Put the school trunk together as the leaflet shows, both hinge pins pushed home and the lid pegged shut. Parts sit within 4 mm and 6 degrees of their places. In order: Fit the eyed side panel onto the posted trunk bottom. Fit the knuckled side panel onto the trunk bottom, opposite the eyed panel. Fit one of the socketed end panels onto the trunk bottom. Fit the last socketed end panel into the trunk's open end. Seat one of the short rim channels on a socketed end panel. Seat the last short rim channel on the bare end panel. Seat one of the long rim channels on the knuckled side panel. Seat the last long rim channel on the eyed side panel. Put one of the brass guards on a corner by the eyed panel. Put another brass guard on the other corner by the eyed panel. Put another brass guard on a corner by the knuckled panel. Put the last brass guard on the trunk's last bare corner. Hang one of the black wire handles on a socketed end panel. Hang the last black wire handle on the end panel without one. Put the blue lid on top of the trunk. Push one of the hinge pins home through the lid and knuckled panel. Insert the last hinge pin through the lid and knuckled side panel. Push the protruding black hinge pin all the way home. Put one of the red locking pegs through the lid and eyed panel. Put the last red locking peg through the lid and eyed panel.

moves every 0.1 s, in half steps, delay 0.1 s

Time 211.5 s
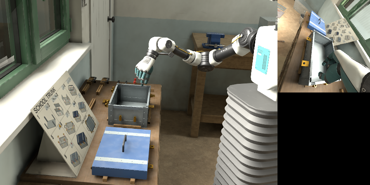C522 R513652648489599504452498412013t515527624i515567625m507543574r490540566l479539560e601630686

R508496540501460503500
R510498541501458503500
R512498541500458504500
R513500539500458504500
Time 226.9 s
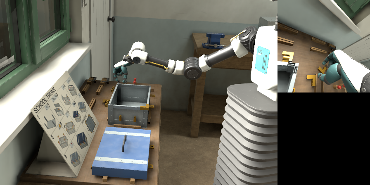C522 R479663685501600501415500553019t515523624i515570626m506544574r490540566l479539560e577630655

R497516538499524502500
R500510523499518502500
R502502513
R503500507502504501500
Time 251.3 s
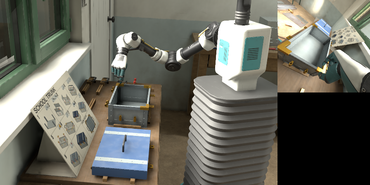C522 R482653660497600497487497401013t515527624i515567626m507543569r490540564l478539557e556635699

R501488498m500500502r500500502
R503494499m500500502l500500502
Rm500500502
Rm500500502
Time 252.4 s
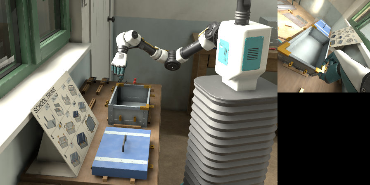C522 R482652660498600497485497401014t515526624i515568626m506543574r490540566l478539560e556634700

R501498517504538498500
R500498519503542499500
R498498518503542499500
R498498518503542499500
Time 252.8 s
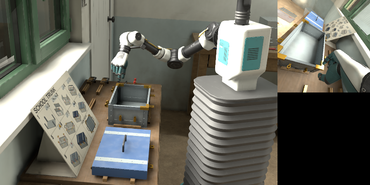C522 R481652665499600500458499409019t515523624i515571626m506543574r490540566l478539560e562632707

R500500519503542499500
R502502520503542499500
R503504518503542499500
R502508515503542499500
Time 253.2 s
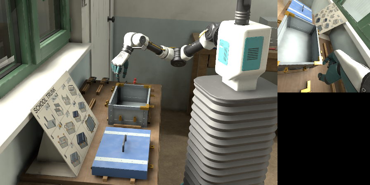C522 R481652668500600502437501422019t515523624i515571626m506543574r490540566l478539560e565632710

R502514515502542501500
R505518515500542500500
R505520515500544500500
R506522513502542501500
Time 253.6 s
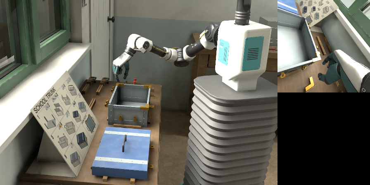C522 R481655672501600502418502443019t515523624i515571626m506543574r490540566l478539560e570633713

R508524514502542501500
R509524515502542501500
R509524515499542502500
R509524515499542502500
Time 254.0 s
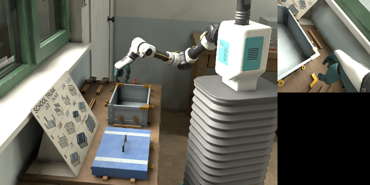C522 R482660675501600502405502468019t515523624i515571626m506543574r490540566l478539560e575637711

R511524516499542502500
R510520514499538502500
R509518512499532502500
R506514509500524500500
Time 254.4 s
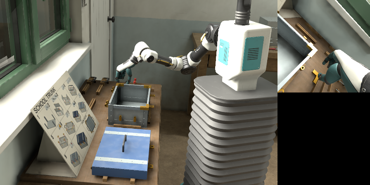C522 R484665678501600501400501495019t515523624i515571626m506543574r490540566l478539560e579643707

R506508506500516500500
R503504502500510500500
hold
hold
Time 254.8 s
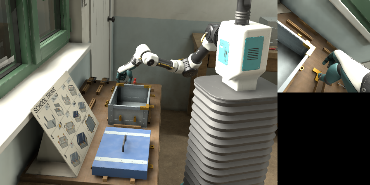C522 R485668680500600500400500508019t515523624i515571626m506543574r490540566l478539560e581645704

hold
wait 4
R499498497
hold
hold
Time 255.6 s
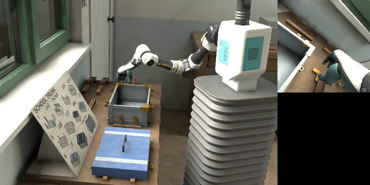C522 R484668680500600500400500509019t515523624i515571626m506543574r490540566l478539560e580646704

hold
R501514498
R499532497
R499544497500502500500
R498540499
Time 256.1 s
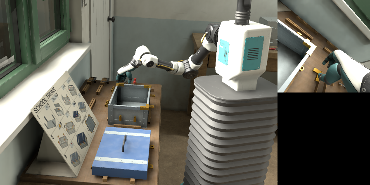C522 R484671680500600500400500508019t515523624i515571626m506543574r490540566l478539560e581647702

R501534498
R503524499
R503512499
R501502498
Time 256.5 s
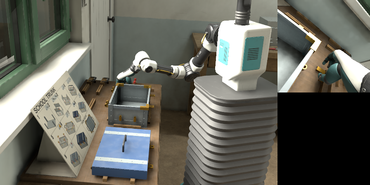C522 R484678680500600500400500509019t515523624i515571626m506543574r490540566l478539560e583651698

hold
hold
hold
R501512498t500505500i500494500
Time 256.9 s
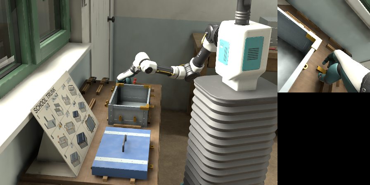C522 R484679680500600500400500509019t515523624i515571626m506543574r490540566l478539560e583651698

R503524499
R503524499t500505500i500494500
Rt500504500i500494500
Rt500504500i500494500
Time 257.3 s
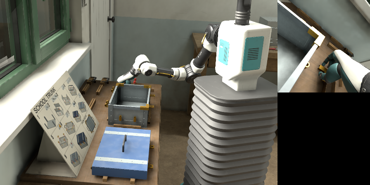C522 R484683680500600500400500509011t515528624i515565626m506543574r490540566l478539560e585652697

Rt500504500i501494500
Rt500504500i501493500
Rt500504500i501493500
Rt500501500i500497499
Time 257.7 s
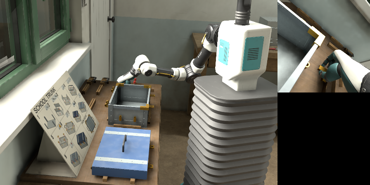C522 R484683680500600500400500509004t515532625i516559626m506543574r490540566l478539560e585652696

Rt501506498i501492497m500500499r500500499l501500499
Rt501512496i502488495m500500497r500500497l501500497
Rt502515495i503486494
Rm500500497r500500497l501501497
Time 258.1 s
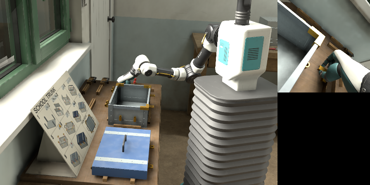C522 R484683680500600500400500509003t515532624i516556626m506543572r490540565l479539558e585652696

R501488498t501515496i502485495m500500497r500500497l501501497
R501472498500498500500m500500497
R498454492502492501500m500500497r500500497l500500498
R493438484503484499500i503485494m500500497r500500497l500500498
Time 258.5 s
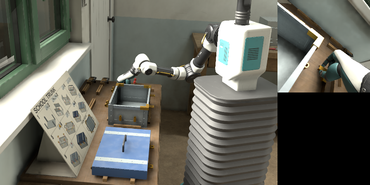C522 R484680680500600500400500509002t515533624i516557626m506544569r490540561l479540555e584652697

R491424473503476499500
R488408467503468499500t502515495m500500497r500501497l500501498
R487402457503462499500
R487402449503460499500
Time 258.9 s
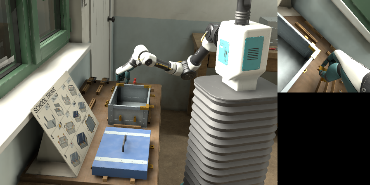C522 R482666675500600502400500492002t515533624i517556626m507544565r490540558l479540552e578648700

R489416442501460498500m500501498r500501499l500501499
R491434431500460500500
R492454422497460501500
R494470416497460501500t503514495r500501499
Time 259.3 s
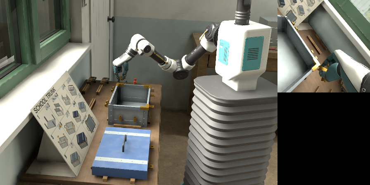C522 R479651662499600503407500463003t515533624i517556626m507545563r490541557l478541551e564646691

R493482413498460499500
R495490410497460501500
R494494407496460500500
R495498405496458500500
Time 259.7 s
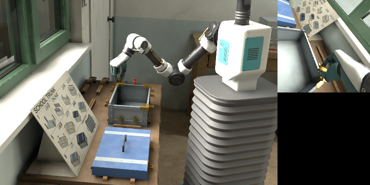C522 R478649647499600501419500442003t515533624i517556626m507545563r490542556l478541551e558649678

R495500405497460501500
R495502405497460501500
R496502404497460501500
R496502404499460502500
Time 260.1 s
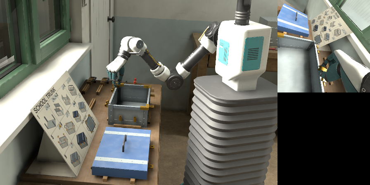C522 R476650626499600499440499420003t515533624i517556626m507545563r490542556l478541551e552648656

R498504405499460502500
R498504405499460502500
R500504406499460502500
R502504407500460500500
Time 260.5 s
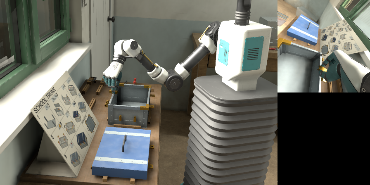C522 R475651611499600498460498408003t515533624i517556626m507545563r490542556l478541551e550645644

R502506414500464500500
R503506427500468500500
R504504444499474502500
R505502458500482500500
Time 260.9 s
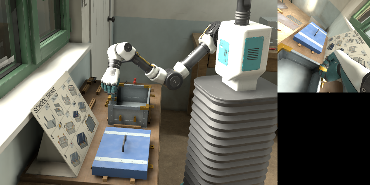C522 R475653595500600498483498402003t515533624i517556626m507545563r490542556l478541551e547639631

R503502473500488500500
R502500485
hold
hold
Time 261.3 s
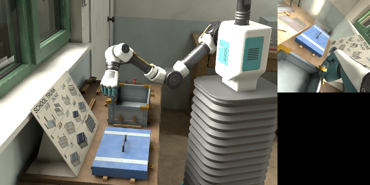C522 R476654590500600498490498401003t515533624i517556626m507545563r490542556l478541551e546636628

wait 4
R503500499
R503504499500502500500
R503506499499504502500t503515496i501486495r499501499
R503506499
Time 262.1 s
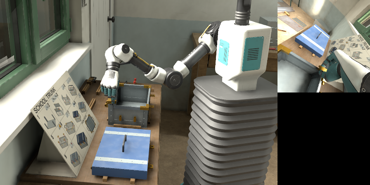C522 R476654590500600498490498401003t515533624i517556626m507545563r490542556l478541551e546636628

R504506498
R504508498
R503508499
R503508499
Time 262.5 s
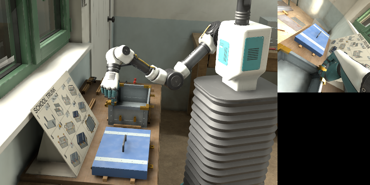C522 R476656590499600497488497401003t517533624i516557626m507545563r489543556l478542551e548638628

R503508499
R503508499
R503506499
R503506499
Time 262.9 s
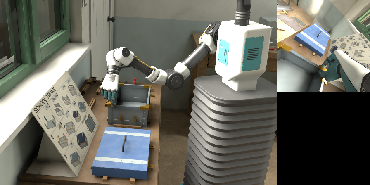C522 R476658590499600497488497401003t516533624i516557626m507545563r489543556l478542551e548639628

hold
hold
R503500499
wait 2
Rt500507498i501492497
R503498499t499500500i500499500
Rt500498500i500502500
R503496499t500496500i499504500
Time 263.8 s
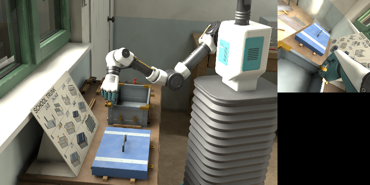C522 R476659590499600497488497401004t516533624i516558626m507545563r489543556l478542551e548639628

Rt500492500i499510499m500500502r500499502l500499502
R504492498t500492500i499510499m500497504r501497503l500499504
R504480498t500498500i500506499m500499507r500498506l500499503
R502466497i500501500m500500504r500499504l501499505
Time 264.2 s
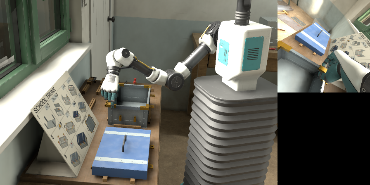C522 R476659591500600497488497401015t516526624i515566625m507544565r490541558l478541553e548639628

R501460498m500500503
R503466499t499501500m500500502r500500502l501499504
R503478499i500499500r500500502
R503488499i500499500m500500502r500500502
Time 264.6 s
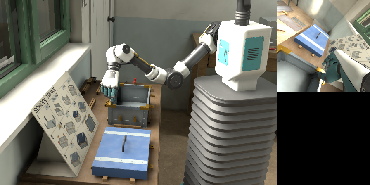C522 R476653590499600497488497401014t516527624i515568626m507543570r490540562l479539558e547637628

Rm500500502r500500502l500500501
Rm500500502r500500502
Rm499500502r500500502
hold
Rm500501502
hold
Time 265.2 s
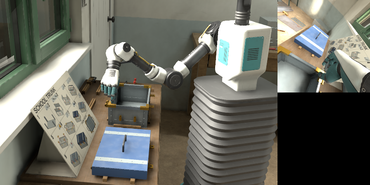C522 R476652590499600497488497401014t515527624i515567626m506543574r490540566l478539560e547637628

Rm500501501
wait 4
R492498528499510502500
R482498559500518504500
R472502591499528506500
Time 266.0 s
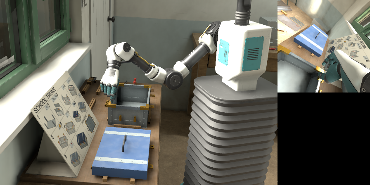C522 R474652595498600497483497402014t515527624i515567626m506544574r490540566l478539560e546638631

R466502604497532508500
R464504612497534508500
R464504612497534508500
R466506611497536508500
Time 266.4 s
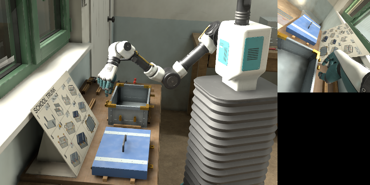C522 R468653613494600497465494407014t515527624i515567626m506544574r490540566l478539560e546642644

R465508613497536508500
R467508614497536508500
R467510614497536508500
R470510613497536508500
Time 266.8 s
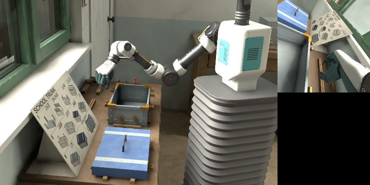C522 R460656638488599497442490419014t515527624i515567626m506544574r490540566l478539560e549644667

R468508612495534508500
R470508613495534508500
R470510613496536507500
R471510614496536507500
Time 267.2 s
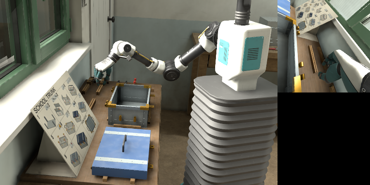C522 R453658660482598497425485435014t515527624i515567626m506544574r490540566l478539560e553642683

R471508614496536507500
R473508615495536508500
R474508613495536508500
R474508613495536508500
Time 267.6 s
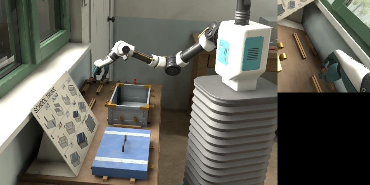C522 R448660680478598498414480453014t515527624i515567626m506544574r490540566l478539560e555639692

R475508612495534508500
R477508613495536508500
R478508616495536508500
R480506615495536508500
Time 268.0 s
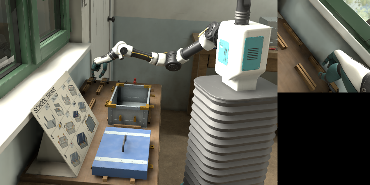C522 R442663702473596500407474475014t515527624i515567626m506544574r490540566l478539560e556635700

R482506612493536507500
R485506599493532507500
R488504584495528508500
R493502564496522507500
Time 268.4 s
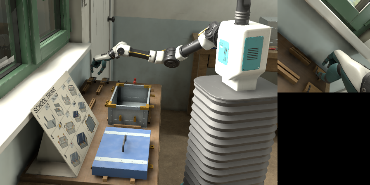C522 R438665723469595501405469497014t515527624i515567626m506544574r490540566l478539560e554630702

R496498545497516505500
R500496523499510502500
R501496510
hold
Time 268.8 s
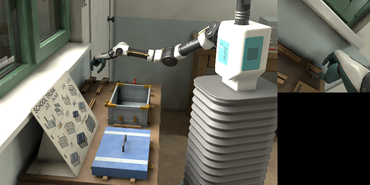C522 R437665731466594502406466507014t515527624i515567626m506544574r490540566l478539560e552628702

hold
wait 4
R505494496
hold
hold
